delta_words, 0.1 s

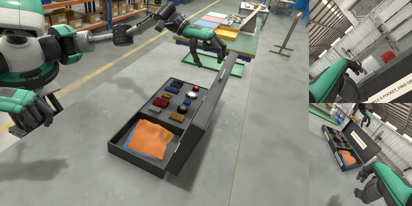R -288 392 401, 26 97 3, 96 -26 14, 22, tips 15 28 124, 24 66 126, 6 66 125, -10 40 66, -22 39 59. L 209 267 615, 45 87 -22, -78 50 39, 54, tips 15 -12 124, 24 -81 125, 6 -81 125, -10 -41 66, -22 -39 59. Base. Camera 588, 5 60 80, 100 -8 0

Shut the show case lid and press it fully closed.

R right 0t500500500i500500500m500500500r500501500l500500500 L right 8 down 2 near 4 open 1t500500500i500500500m500500500r500500500l500500500 B500500500
